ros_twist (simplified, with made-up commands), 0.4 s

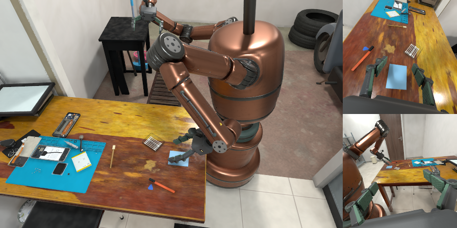R 604 -125 291, -12 96 -27, 98 15 13, 138. L 367 505 72, 72 -8 -69, -11 -99 0, 84. Camera 316 1023 842, 9 -68 -72, -99 -13 0

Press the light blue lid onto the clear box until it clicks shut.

right_twist: {linear: {x: 0.000, y: 0.000, z: 0.000}, angular: {x: 0.00, y: 0.00, z: 0.00}}
right_gripper: {position: 0.138}
left_twist: {linear: {x: -0.025, y: -0.020, z: -0.053}, angular: {x: 0.00, y: 0.01, z: 0.12}}
left_gripper: {position: 0.090}
